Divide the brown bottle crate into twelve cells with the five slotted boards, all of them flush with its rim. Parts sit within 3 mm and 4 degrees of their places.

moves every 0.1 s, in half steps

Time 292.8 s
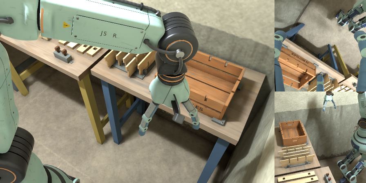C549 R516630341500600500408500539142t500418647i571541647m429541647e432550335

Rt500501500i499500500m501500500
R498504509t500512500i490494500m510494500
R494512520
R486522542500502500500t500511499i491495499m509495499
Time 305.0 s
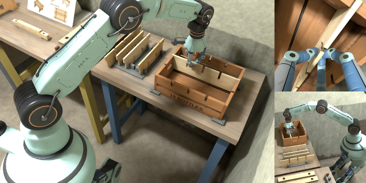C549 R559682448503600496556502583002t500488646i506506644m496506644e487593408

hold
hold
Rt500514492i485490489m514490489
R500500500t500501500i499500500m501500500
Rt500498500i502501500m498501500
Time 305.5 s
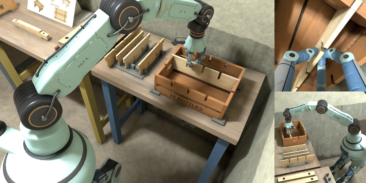C549 R559682448503600496556502583005t500487646i506507644m495507645e487593408

Rt500496500i503502500m497502500
Rt500494499i506502500m493503500
Rt500493500i507502501m492502501
Rt500496500i507502502m492502502
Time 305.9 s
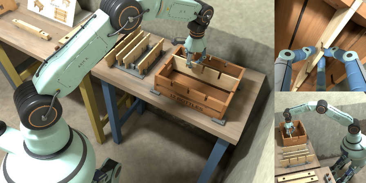C549 R559682448503600496556502583018t500480646i513509645m488509645e487593408

Ri505501502m494501502
hold
Ri502500501
hold
Rm499500500
hold
R500492500
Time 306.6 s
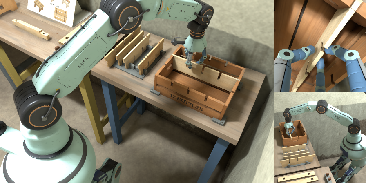C549 R559682448503600496556502583024t500479646i517510647m483510647e487593408

R500476500
R493456507500504500500t500499501i502501500m498501500
R481438516500512502500
R467444529500520502500t500499500
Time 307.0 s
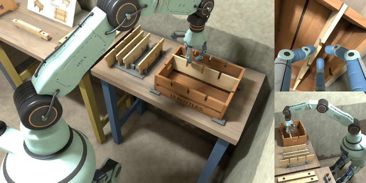C549 R557673450502600496560502580026t500479647i518510647m482511647e484590408

R453470540502530502500
R444492548502536502500
R443498550502536502500
R443500550502536502500
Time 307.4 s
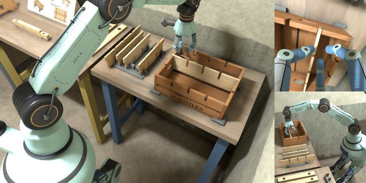C549 R547669458501600497575501566027t500478646i518511647m481511647e478585411

R443500550502536502500
R443502550502536502500
R443502550502536502500
R443500550502536502500
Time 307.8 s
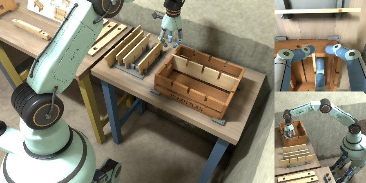C549 R533669470500600498592501540027t500478646i518511647m481511647e472583415

R442498548502536502500
R442500548502536500500
R441500551502538500500
R441500551502538502500
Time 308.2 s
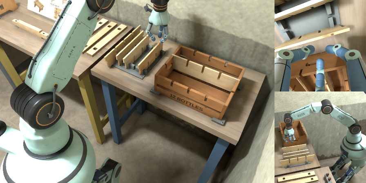C549 R522669479500600499599501517027t500478646i518511647m481511647e466582418

R442500548502536502500
R443502550502536500500
R443504550502536500500
R442510548502536500500
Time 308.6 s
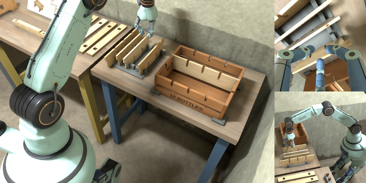C549 R508669492500600501599500485027t500478646i518511647m481511647e461583423

R442514548502536500500
R442518548502536500500
R444520548504536499500
R451518542504532499500
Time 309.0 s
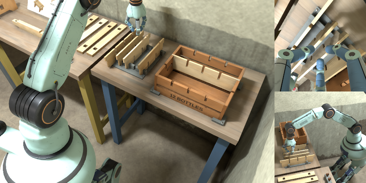C549 R495673502501600502591500459027t500478646i518511647m481511647e456585428

R460516535502526500500
R469514527500518500500
R481508516500512500500
R489504508
